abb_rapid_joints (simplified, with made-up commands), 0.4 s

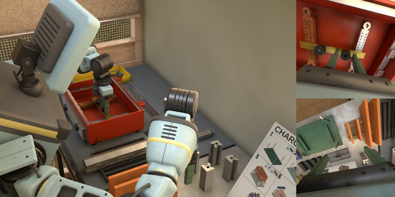R joints 131 56 -71 104 -78 115 -129, 477 -319 242, 0 0 -100, 0 100 0, 110. L joints 122 64 -88 124 92 -92 -116, 427 285 82, 0 0 -100, 6 -100 0, 41. Torso joints 342. Base. Camera 107 -1007 943, 32 79 -53, 93 -37 0
T_ROB_R: MoveAbsJ [130.5,56.5,-70.6,103.6,-78.0,114.6,-129.3], v10, fine, tool0;
T_ROB_R: g_MoveTo 110.0;
T_ROB_L: MoveAbsJ [122.1,63.7,-87.7,124.1,91.9,-92.2,-116.2], v10, fine, tool0;
T_ROB_L: g_MoveTo 41.3;
Set_torso [342.4];
Set_base [0.0,0.0,0.0];

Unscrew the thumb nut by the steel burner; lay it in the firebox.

T_ROB_R: MoveAbsJ [130.4,56.5,-70.7,103.7,-78.0,114.5,-129.4], v10, fine, tool0;
T_ROB_L: MoveAbsJ [121.8,63.7,-87.8,124.1,91.5,-92.0,-148.3], v10, fine, tool0;
Set_torso [343.4];
Set_base [-0.1,0.0,0.0];
